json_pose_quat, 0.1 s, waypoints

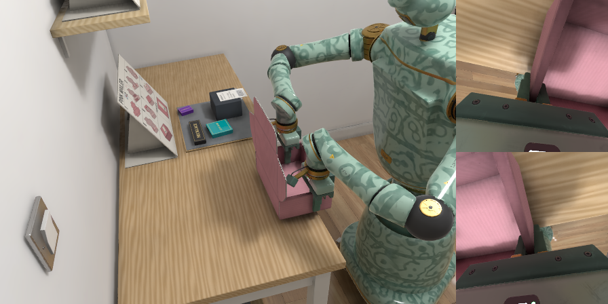R 469 -88 38, 0 0 -100, 0 -100 0, 9. L 467 142 41, 0 -1 -100, 1 -100 1, 9. Base. Camera 808 839 819, -12 -79 -60, -97 22 -9
{"right": {"position": [0.469, -0.088, 0.038], "rotation": [0.000, -1.000, -0.001, 0.001], "gripper": 0.009}, "left": {"position": [0.467, 0.142, 0.041], "rotation": [0.003, 1.000, 0.007, 0.001], "gripper": 0.009}, "base": [0.000, 0.000, 0.000]}

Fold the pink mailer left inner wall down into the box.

{"right": {"position": [0.469, -0.089, 0.056], "rotation": [0.006, -1.000, -0.002, 0.000], "gripper": 0.000}, "left": {"position": [0.467, 0.142, 0.060], "rotation": [0.003, 1.000, 0.008, -0.004], "gripper": 0.008}}
